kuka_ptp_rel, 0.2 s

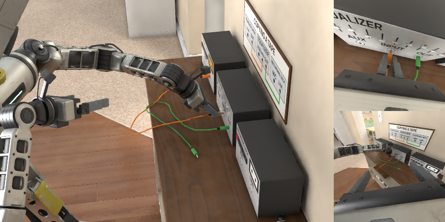R joints 57 40 -26 144 -102 68 10, 329 -22 334, 38 87 -31, 92 -33 21, 110. L joints 45 56 -46 91 -143 66 51, 581 402 49, 61 22 -76, 35 -94 1, 12. Torso joints 355. Camera 814 -1012 1005, -23 80 -55, 97 24 -5

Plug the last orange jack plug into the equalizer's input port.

R: PTP_REL {A1 -0.02, A2 -0.05, A3 -0.09, A4 -0.14, A5 -0.04, A6 -0.02, A7 -0.10}
L: PTP_REL {A1 1.15, A2 -1.35, A3 -0.13, A4 -2.85, A5 0.24, A6 -0.62, A7 -1.66}
L: GRIP(0.1)
